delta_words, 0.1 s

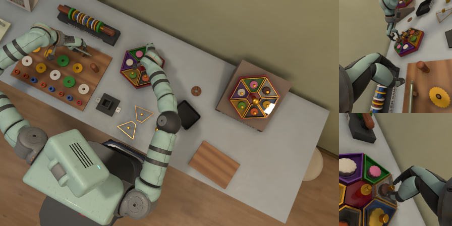R -61 1215 477, 4 100 2, -3 -1 100, 13, tips 13 21 104, 12 58 105, 5 36 58. L -376 1129 467, 0 100 0, -96 0 -28, 11, tips 13 -22 105, 13 -57 106, 6 -36 62. Base. Camera 1279, 2 99 16, 100 -2 0

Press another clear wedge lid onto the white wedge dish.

R right 1 up 7 close 1t499502500i500498500m500501505 L down 1 open 1t500501500i500500500m500500500 B500500500
